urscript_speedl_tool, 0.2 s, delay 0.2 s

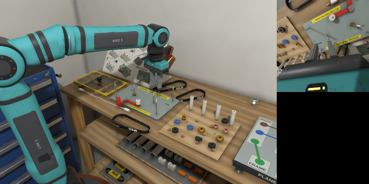R 59 482 870, 0 100 0, -64 0 77, 32. Camera 612, -2 51 86, 100 5 0

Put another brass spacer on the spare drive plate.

speedl(in_tool([-0.002, -0.225, 0.054, 0.00, 0.00, -0.26]), a=5)
rq_move(181)
